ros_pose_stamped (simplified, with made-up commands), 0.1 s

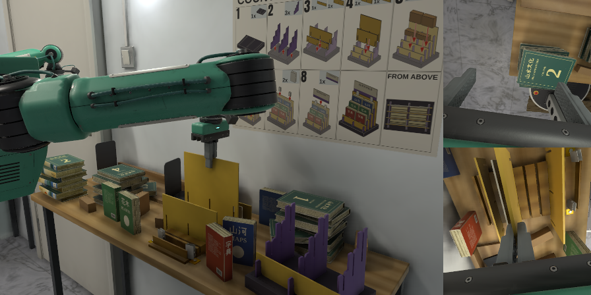R 555 -234 993, -1 1 -100, -100 -5 1, 3. L 442 491 1096, 1 0 -100, 0 -100 0, 110. Base. Camera -147 -945 1283, 70 67 -24, 69 -73 -1
right_pose: {position: {x: 0.5551, y: -0.2342, z: 0.9929}, orientation: {x: -0.726, y: 0.688, z: 0.010, w: 0.001}}
right_gripper: {position: 0.0026}
left_pose: {position: {x: 0.4421, y: 0.4906, z: 1.0960}, orientation: {x: 1.000, y: 0.000, z: 0.005, w: 0.001}}
left_gripper: {position: 0.1100}
base: {forward: 0.0000, left: 0.0000, turn_left: 0.000}

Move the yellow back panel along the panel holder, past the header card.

right_pose: {position: {x: 0.5561, y: -0.2339, z: 0.9895}, orientation: {x: -0.726, y: 0.688, z: 0.010, w: 0.001}}
right_gripper: {position: 0.0003}
left_pose: {position: {x: 0.4423, y: 0.4905, z: 1.0959}, orientation: {x: 1.000, y: 0.000, z: 0.005, w: 0.000}}
base: {forward: 0.0001, left: -0.0001, turn_left: 0.000}
